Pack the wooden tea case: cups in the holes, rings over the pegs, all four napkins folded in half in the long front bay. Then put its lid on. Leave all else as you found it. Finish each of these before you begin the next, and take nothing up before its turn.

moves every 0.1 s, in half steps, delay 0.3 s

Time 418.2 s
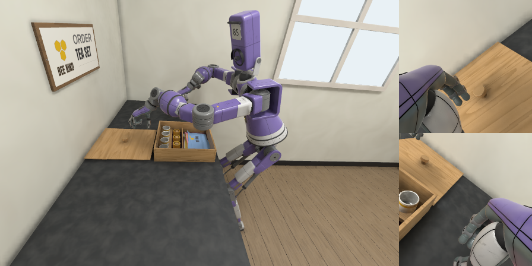C529 R473616563500600501401500486021t515529624i521565626m504566625r488566621e527566637 L425622485500600500600500506059t515490625i524415626m506416626r490460566e508578438

B518495500
B508498500
hold
hold
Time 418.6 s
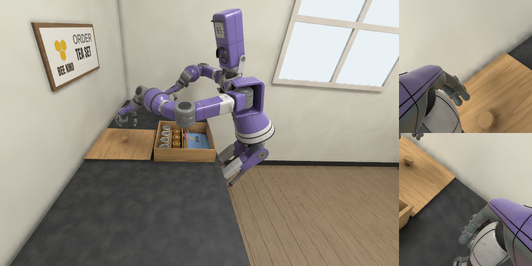C529 R456616566500600501401500485021t515529624i521565626m504566625r488566621e509566640 L407623488500600500600500506059t515490625i524415626m506416626r490460566e490578441

hold
hold
hold
hold
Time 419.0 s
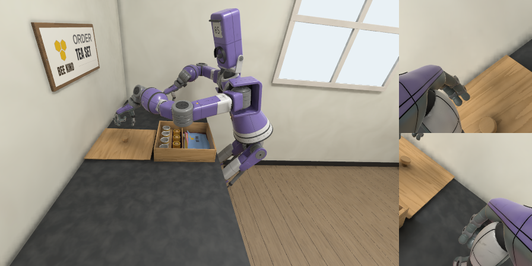C529 R454616566500600501401500485021t515529624i521565626m504566625r488566621e508566640 L405622488500600500600500506059t515490625i524415626m506416626r490460566e488578441

hold
L496508500t500499500m500501500
L492520499t500495500i500502500m500503500r500500499
L488530499t500499500m500502500r500500499
L488538501t500496500m500502500
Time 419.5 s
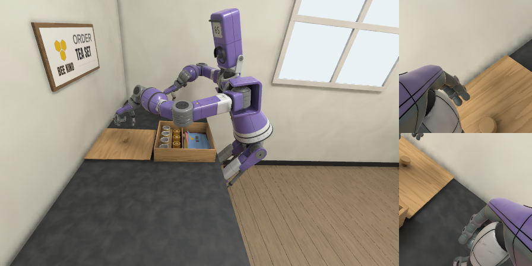C529 R454616566500600501401500486021t515529624i521565626m504566625r488566621e507566640 L405622488500600500600500506059t515490625i524415626m506416626r490460566e488578441

L490548501t500501500i500501500m500500499r500500501
L492554499r500500501
L494550500
L498548500m500500501
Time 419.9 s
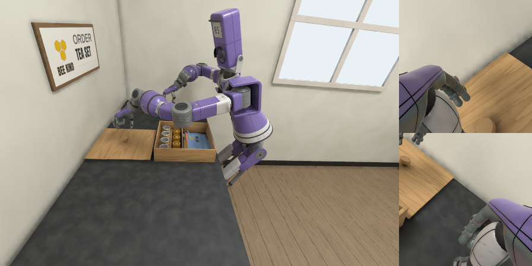C529 R454616566500600501401500486021t515529624i521565626m504566625r488566621e507566640 L403628488500600500600500506055t515488625i524417626m506418626r490460565e488581443

L500542500m500500501
L500532500
L500526500
L500516500
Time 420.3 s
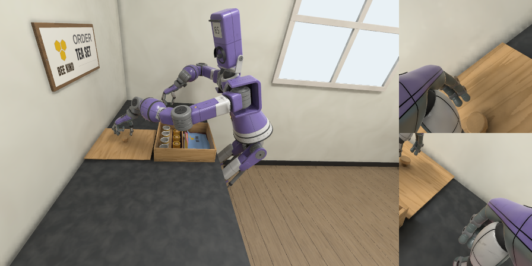C529 R454616566500600501401500486021t515529624i521565626m504566625r488566621e507566640 L402640488501600500600499506055t515488625i524417626m506418625r490460566e488586446

L500508500
hold
hold
hold
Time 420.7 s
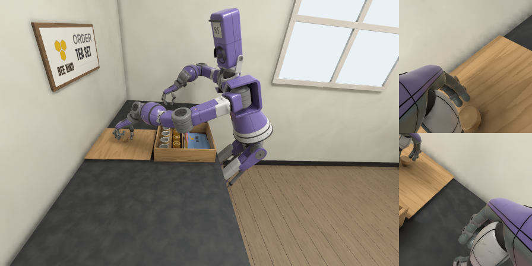C529 R454616566500600501401500486021t515529624i521565626m504566625r488566621e507566640 L402645488500600500600500506055t515488625i524417626m506418626r490460566e489589447

Lt500495500i500505500m500505500
hold
Li500505500m500505500
Lt500496500i500505500m500506500
Lt500496500i500506500m500506500
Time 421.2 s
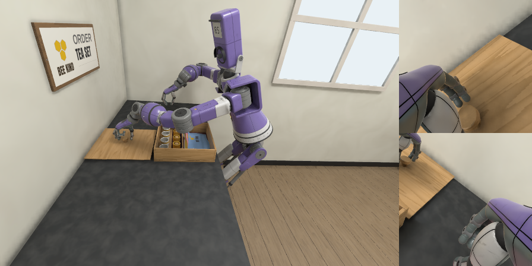C529 R454616566500600501401500486021t515529624i521565626m504566625r488566621e507566640 L402646488500600500600500506051t515486625i524420626m506420626r490460566e489589447

Lt500496500i500506500m500506500
Lt500496500i500506500m500506500
Lt500496500i500506500m500506500
Lt500495500i500506500m500501500
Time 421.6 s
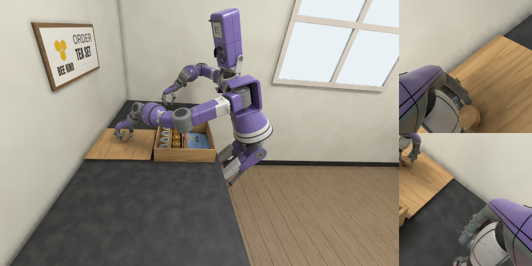C529 R454616566500600501401500486021t515529624i521565626m504566625r488566621e507566640 L402646488500600500600500506037t515481625i524428626m506428626r490460566e489589447

Lt500495500i500501499m500500499
Lt500499500i500503499m500502499
Lt501489497i499509498m500509497r500500498
Lt502479494i498515497m500514496r500500497
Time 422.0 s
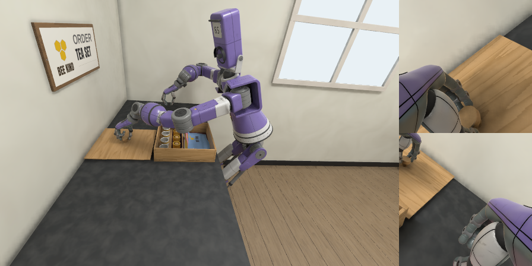C529 R454616566500600501401500486021t515529624i521565626m504566625r488566621e507566640 L401646488500600500600500506031t515476625i524430626m506430626r490460566e489589447

Lt503471490i497518495m499517494
Lr500500497
Lr500500497
Lr500500497
Lr500500497
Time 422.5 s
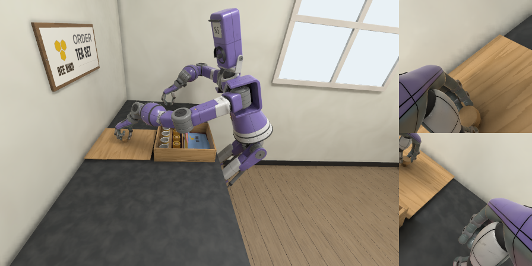C529 R454616566500600501401500486021t515529624i521565626m504566625r488566621e507566640 L401646488500600500600500506027t515475624i524432626m506432625r490460564e489589447

L502500500
Lr500499497
hold
hold
L502498500t502472490r500499499
